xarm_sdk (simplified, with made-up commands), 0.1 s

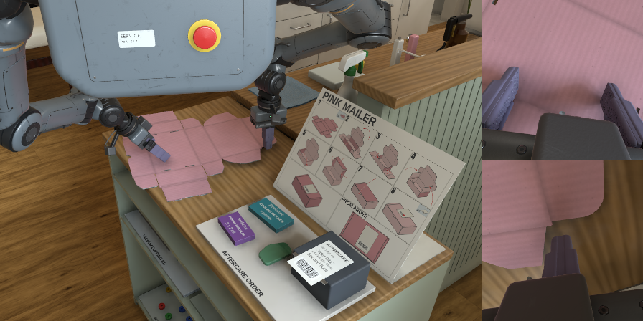R 433 -273 42, 0 0 -100, 19 -98 0, 0. L 484 56 21, 26 -55 -80, -91 -42 0, 94. Base. Camera -750 -5 801, 82 -13 -56, -15 -99 1
right.set_servo_cartesian([432.8, -273.5, 42.0, 179.8, 0.0, 10.7])
right.set_gripper_position(0)
left.set_servo_cartesian([483.9, 56.2, 20.7, 180.0, -37.3, -64.9])
left.set_gripper_position(848)
base.move(0.0, 0.0, 0.0)

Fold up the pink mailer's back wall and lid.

right.set_servo_cartesian([431.8, -273.3, 33.0, 179.8, -0.1, 10.7])
right.set_gripper_position(2)
left.set_servo_cartesian([482.2, 56.2, 15.1, 179.7, -36.8, -64.5])
left.set_gripper_position(850)
base.move(0.0, -0.1, 0.0)
